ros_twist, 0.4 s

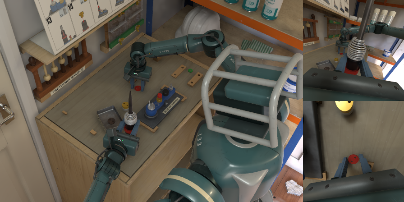R 576 -235 901, 0 0 -100, 94 35 0, 35. L 386 44 1089, 32 -94 -9, -95 -32 0, 35. Base. Camera -99 639 2101, 37 -54 -76, -80 -60 4

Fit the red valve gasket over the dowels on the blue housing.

right_twist: {linear: {x: -0.002, y: 0.003, z: 0.015}, angular: {x: 0.00, y: 0.00, z: -0.02}}
right_gripper: {position: 0.023}
left_twist: {linear: {x: 0.000, y: 0.000, z: 0.000}, angular: {x: 0.00, y: 0.00, z: 0.00}}
left_gripper: {position: 0.026}
cmd_vel: {linear: {x: 0.000, y: 0.000}, angular: {z: 0.000}}
